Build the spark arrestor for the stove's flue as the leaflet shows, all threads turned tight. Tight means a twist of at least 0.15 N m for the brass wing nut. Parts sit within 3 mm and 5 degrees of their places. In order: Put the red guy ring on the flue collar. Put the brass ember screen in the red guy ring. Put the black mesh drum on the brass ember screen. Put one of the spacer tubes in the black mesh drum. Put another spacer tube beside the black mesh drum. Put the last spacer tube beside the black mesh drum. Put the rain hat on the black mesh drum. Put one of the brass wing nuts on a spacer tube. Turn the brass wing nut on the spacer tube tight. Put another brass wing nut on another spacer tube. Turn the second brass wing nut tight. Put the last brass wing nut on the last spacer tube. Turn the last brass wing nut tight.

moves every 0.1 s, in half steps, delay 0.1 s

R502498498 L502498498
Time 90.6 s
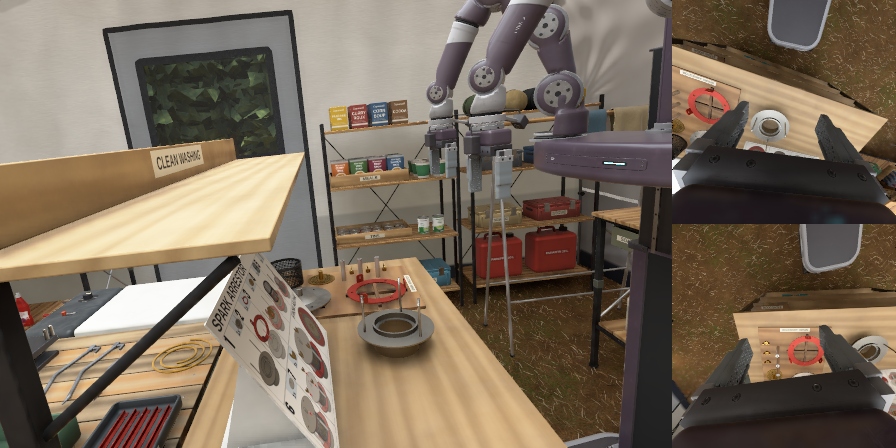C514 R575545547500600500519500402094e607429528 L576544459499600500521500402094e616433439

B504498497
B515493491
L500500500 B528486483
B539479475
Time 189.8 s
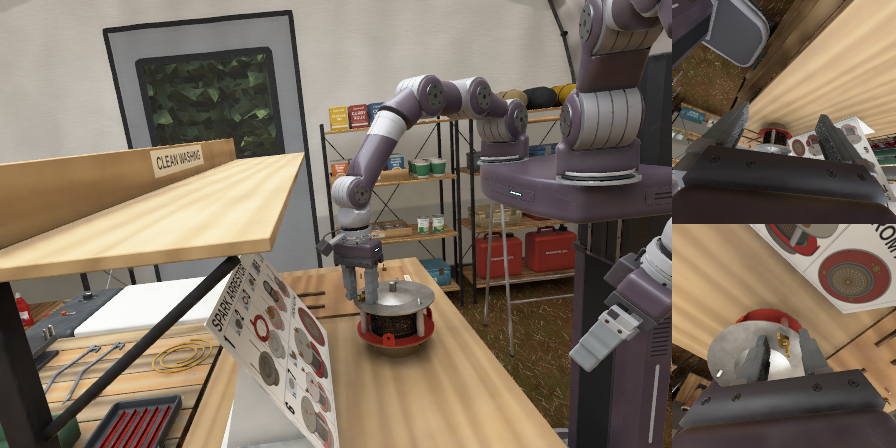C514 R505593450501600500410501544042e547491480 L579580368474588540417500445094e603468376

R503498503500380500500
R503496503500382500500
R501498502500382500500
R501498502500382500500
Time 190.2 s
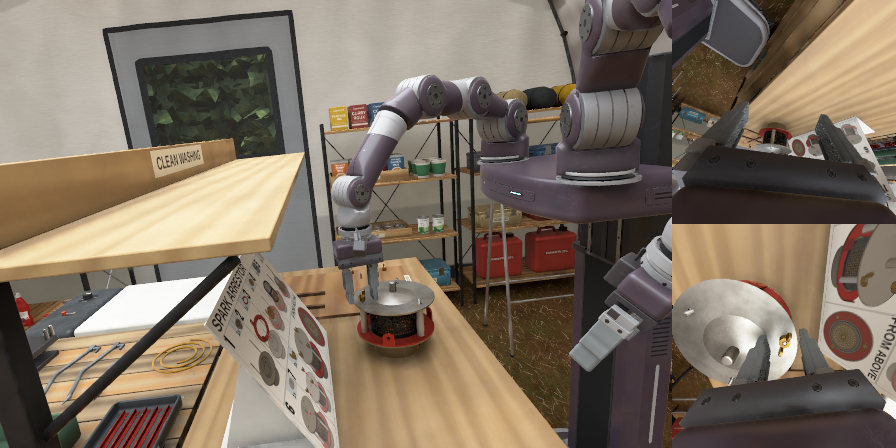C514 R505593450501600501409501458042e548491480 L579580368474588540417500445094e603468376

R503498503500382500500
R502496501500380500500
R501498502500382500500
R501498502500382500500
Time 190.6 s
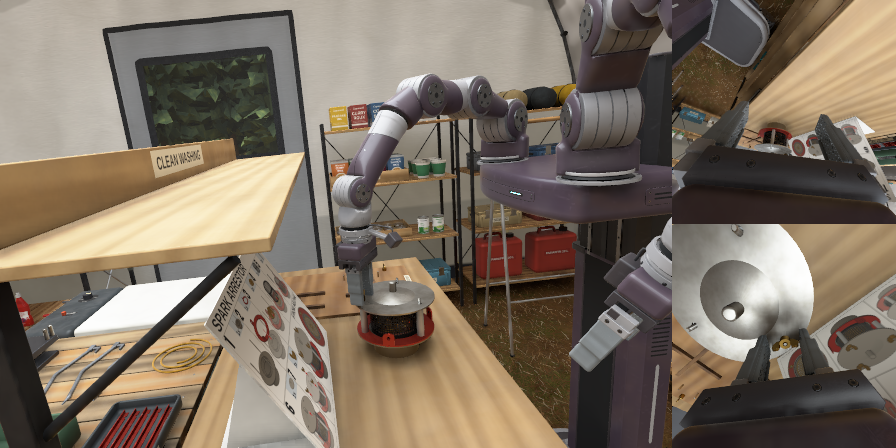C514 R505593450500600501465501406042e548491480 L579580368474588540417500445094e602468376

R501498504500380500500
R503498503502382499500
R502498501502382499500
R502498501500382500500
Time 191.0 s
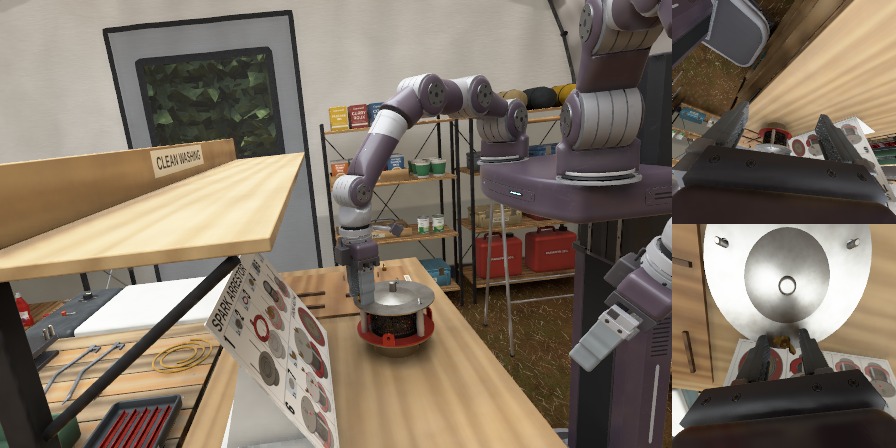C514 R505593450499600501560501420042e548490480 L579580368474588540417500445094e602468376

R502498501500380500500
R501498502500382500500
R501496502500380500500
R503496503500380500500
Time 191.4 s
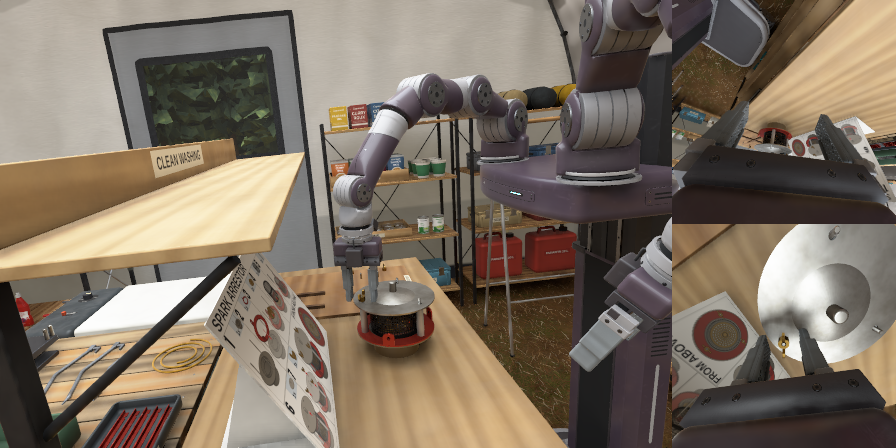C514 R504593450499600500600501497042e548490481 L580580368474588540417500445094e602468376

R502498501500382500500
R502498501501382502500
R502498501501382502500
R502496501500382500500
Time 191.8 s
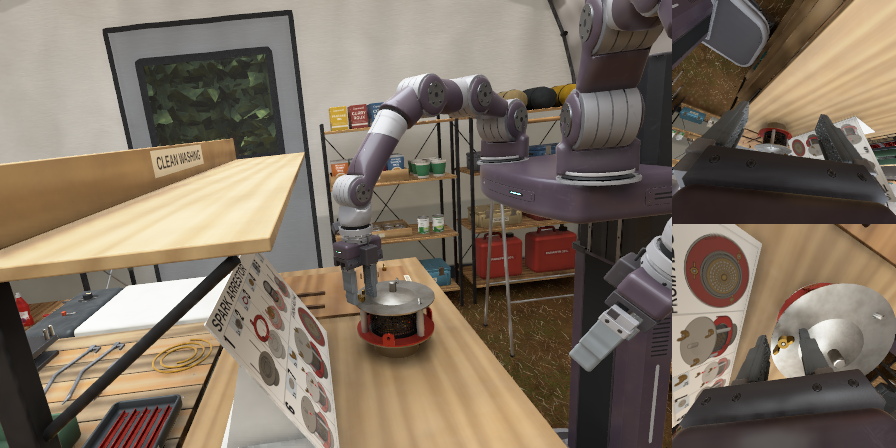C514 R505593450499600500565501576042e548490481 L579580368474588540417500445094e602468376

R501498502500382500500
R501498502500380500500
R502498501500390500500
R502498501500432500500
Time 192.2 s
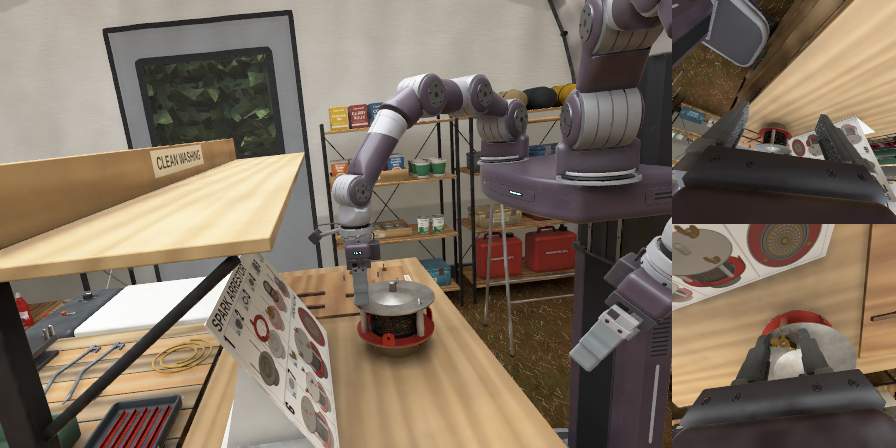C514 R505593450500600499482501598042e548490481 L579580368474588540417500445094e602468376

R502498501500474500500
hold
hold
R501498504498502501460
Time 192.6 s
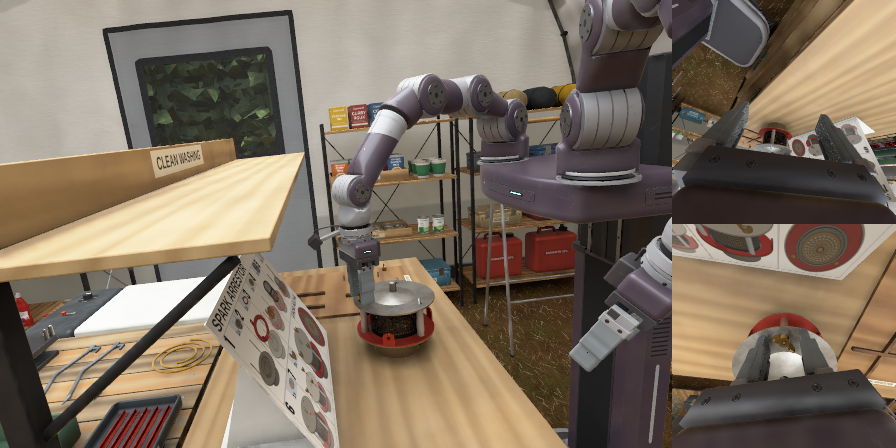C514 R505593450501600500462501592042e548491481 L580580368474588540417500445094e603468376

R501498504498502501460
R502498501500500500463
R502498501
R502498501500508500500
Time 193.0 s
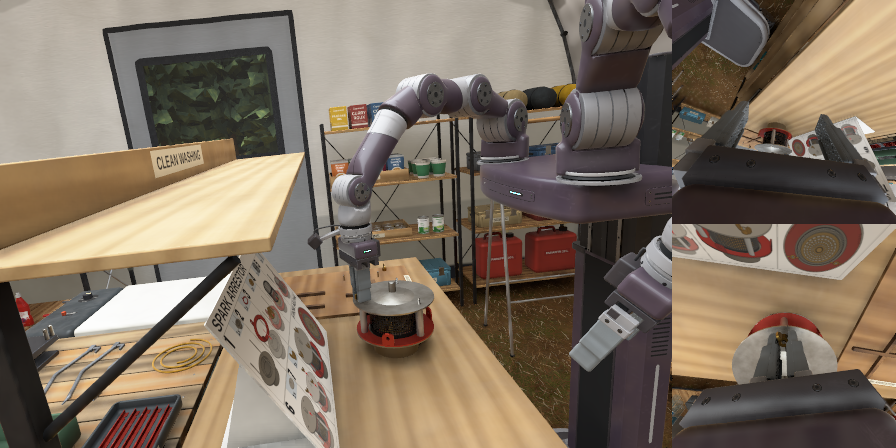C514 R505593450500600499462501593013e548490481 L579580368474588540417500445094e602468376

R502498501500550500500
R502498501500596500500
R501498502500616500500
R501498504500618500500
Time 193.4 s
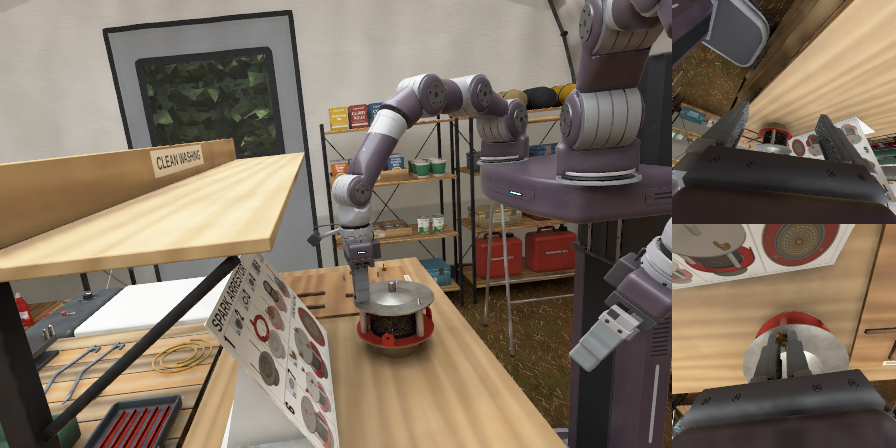C514 R505593450500600499510501600013e548490481 L580580368474588540417500445094e603468376

R501498504500618500500
R503498503500620500500
R503498503500622500500
R503498503498620501500
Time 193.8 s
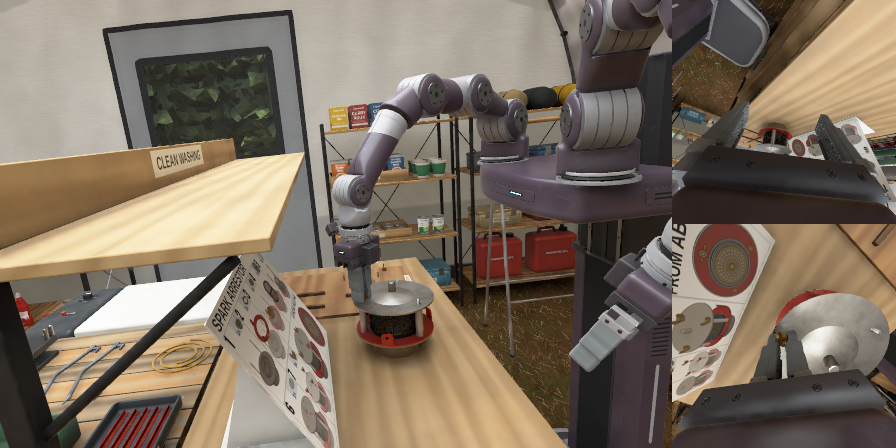C514 R504593450499600500584501555013e548490481 L579580368474588540417500445094e603468376

R505498503498618501500
R505498503500620500500
R505498503499620498500
R505498503498620499500
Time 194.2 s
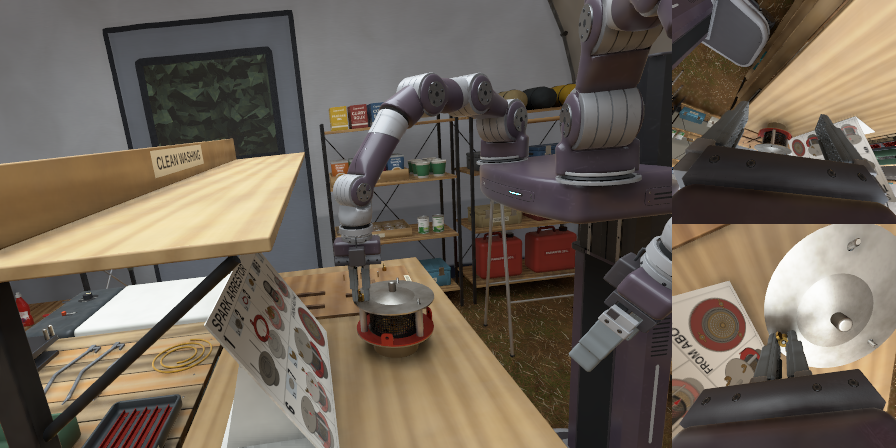C514 R504593450498600501598502479013e548490481 L579580368474588540417500445094e603468376

R505498503500620500500
R505500503499620498500
R505500503498620499500
R505498503500620500500
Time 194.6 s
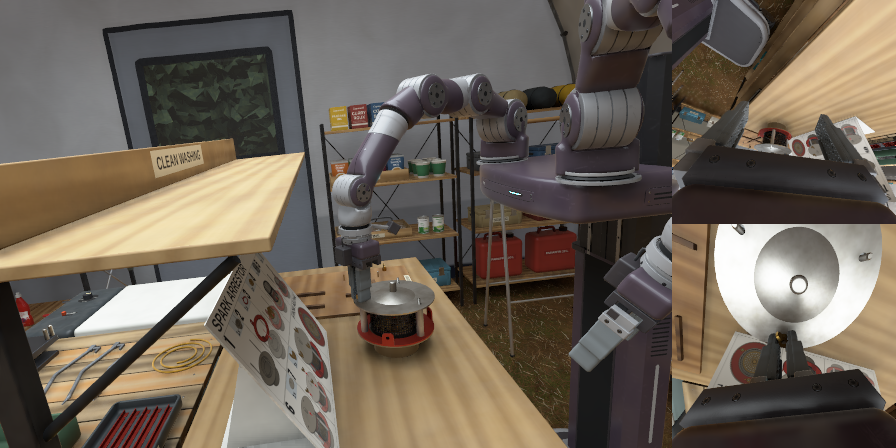C514 R504593450500600501534501406013e548491481 L579580368474588540417500445094e603468376

R505498503500618500500
R505498503498620501500
R505498503500620500500
R504500501500618500500
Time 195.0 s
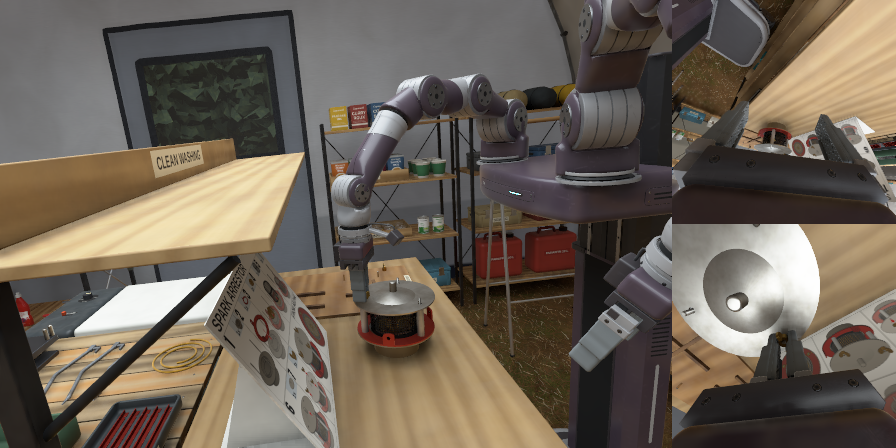C514 R504593450500600501457501410013e548491481 L579580368474588540417500445094e603468376

R504498501498620501500
R504498501498620501500
R504498501498618501500
R502498501498620501500
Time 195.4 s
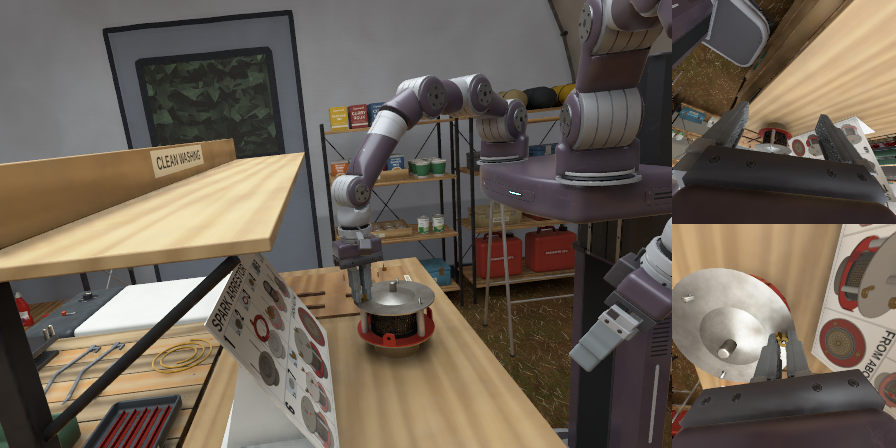C514 R505593450501600501401501487013e548491481 L579580368474588540417500445094e603468376

R502498501498622501500
R502498501498612501500
R501498502500570500500
R501498502500524500529
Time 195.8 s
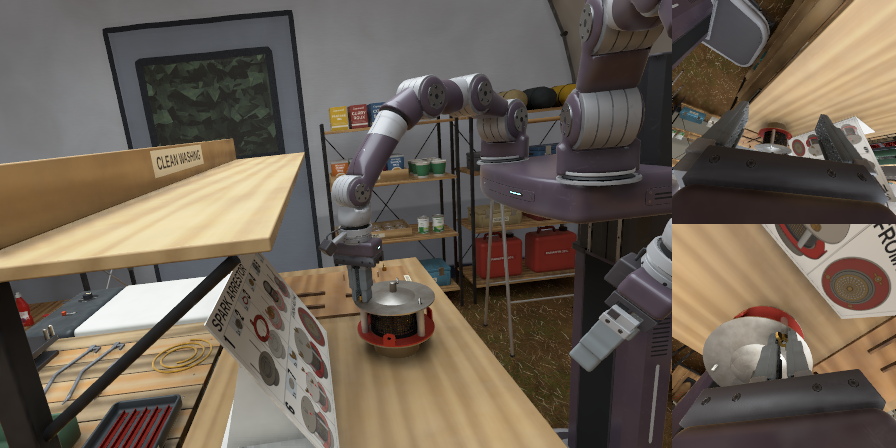C514 R505593450501600500424501565013e548491481 L580580368474588540417500445094e603468376

hold
R501498502500496500500
hold
R502498501500496500500
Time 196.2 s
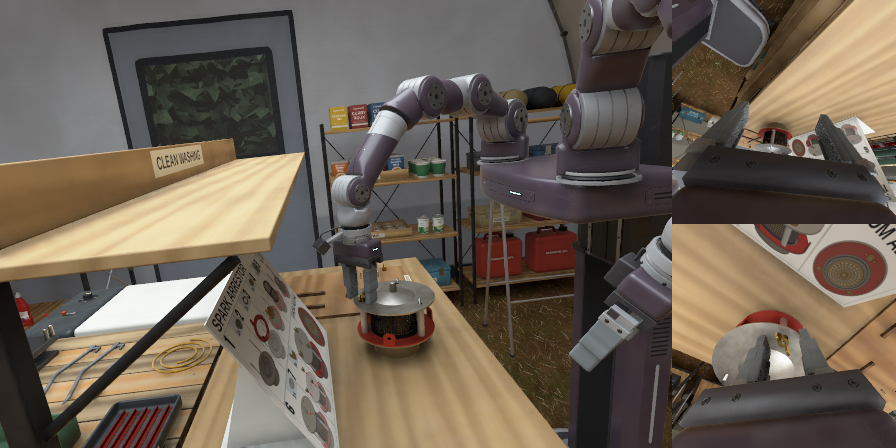C514 R504593450501600500426501567042e548491481 L579580368474588540417500445094e602468376

R503498503500496500500
R503498503500488500500
R502498501500448500500
R502498501500406500500
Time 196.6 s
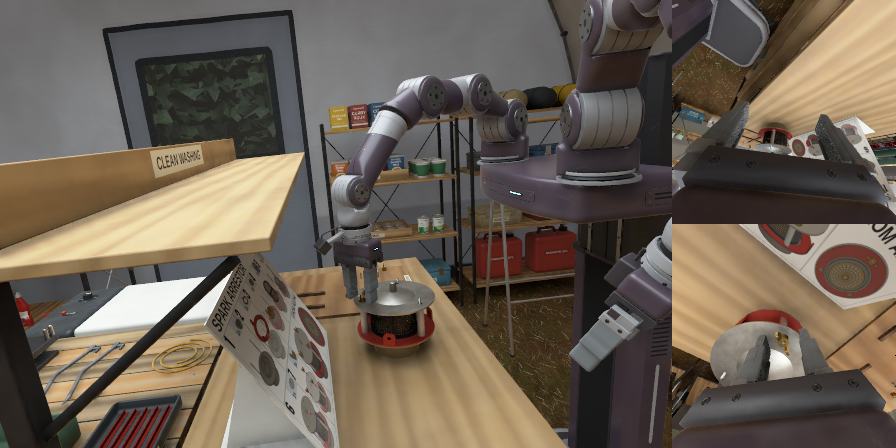C514 R505593450501600500423501564042e548491481 L580580368474588540417500445094e603468376

R501498502500384500500
R501498504500382500500
R503498503500382500500
R502498501500382500500
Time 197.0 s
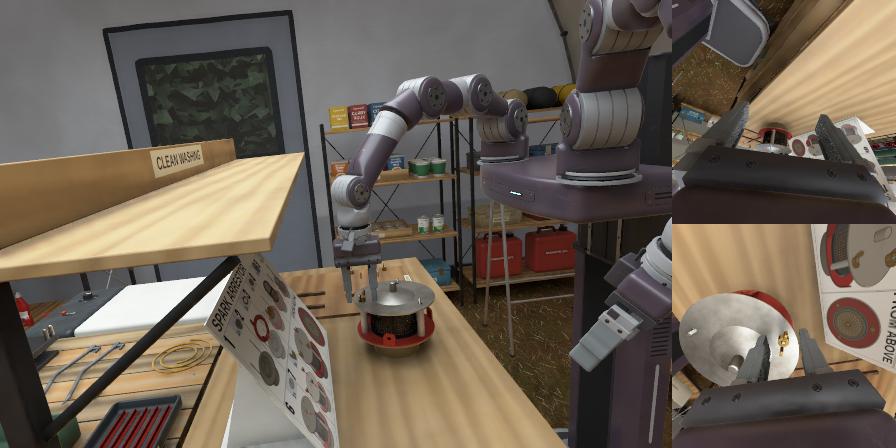C514 R505593450501600501402501479042e548491481 L579580368474588540417500445094e602468376

R502498501500382500500
R501498504500382500500
R501498504500380500500
R501498502500380500500
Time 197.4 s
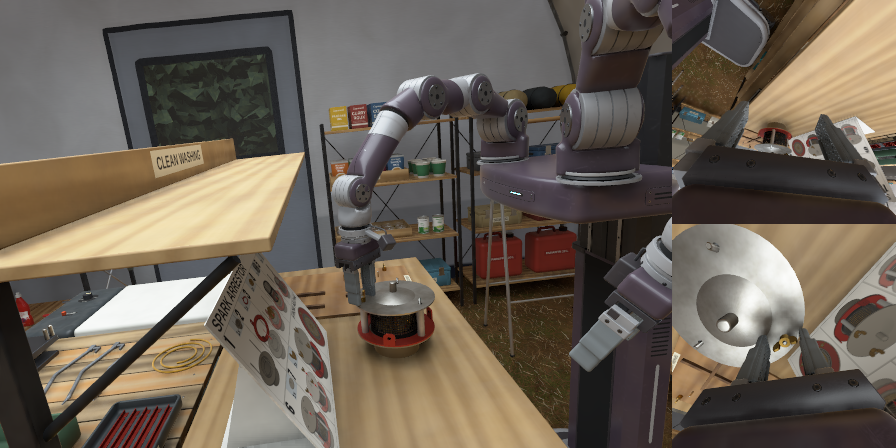C514 R505593450500600501455501411042e548491481 L580580368474588540417500445094e602468376

R502496501500382500500
R502496501500382500500
R501498502500382500500
R501498502500382500500
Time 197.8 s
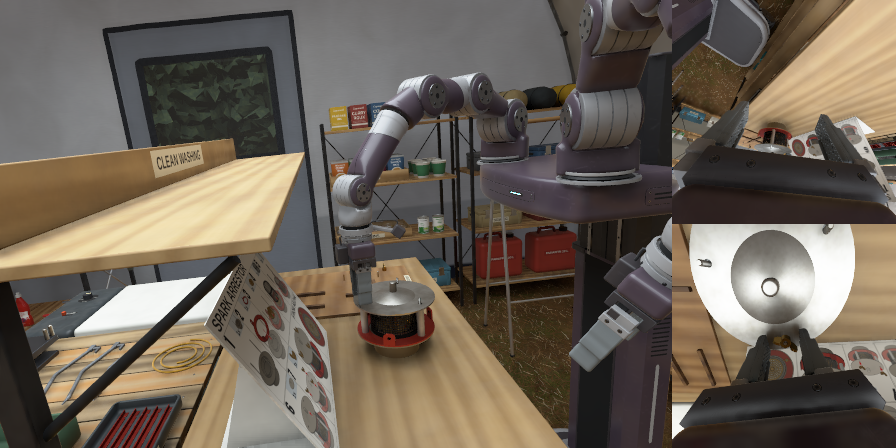C514 R505593450500600501531501405042e549491481 L579580368474588540417500445094e602468376

R501498502500380500500
R502498501501382502500
R502498501501382502500
R502498501500382500500
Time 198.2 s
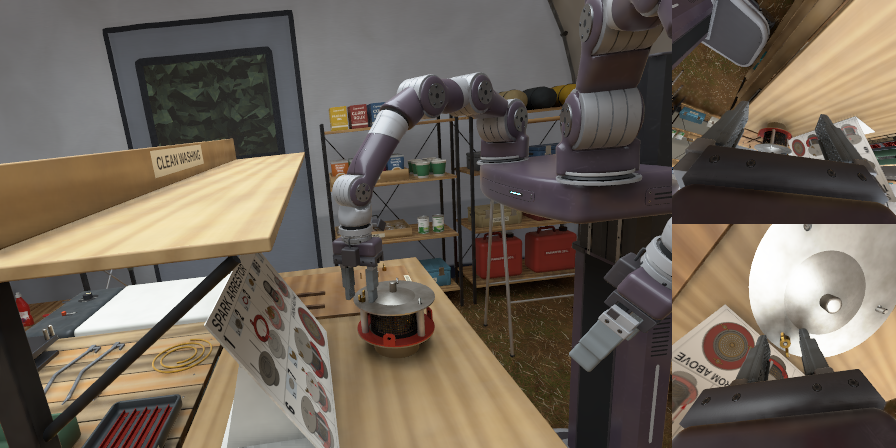C514 R504593450499600500594501465042e549491481 L579580368474588540417500445094e602468376

R502498501500380500500
R502498501500382500500
R501498502501382502500
R501498504501382502500
